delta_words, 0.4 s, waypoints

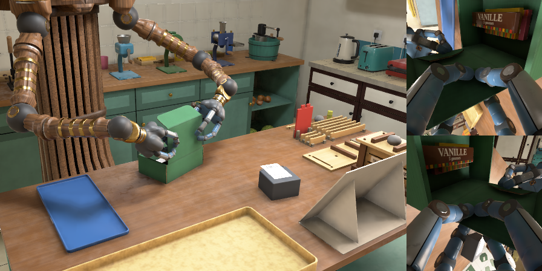R -113 656 1425, 53 53 66, 77 -63 -12, 13, tips 0 -13 178, 14 -1 177, -2 19 177, -17 3 178. L -16 654 1555, -50 53 -69, -32 63 71, 18, tips 0 15 177, 16 1 177, -1 -23 177, -21 -1 178. Base. Camera 807, 1 39 92, 100 -2 0

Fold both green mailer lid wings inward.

R left 24 up 8 near 24 tipaway 0 open 26t500484500i517502501m501516500r485497500 L right 17 up 8 away 29 open 27t500516501i519499500m501484501r485502500 B500500500
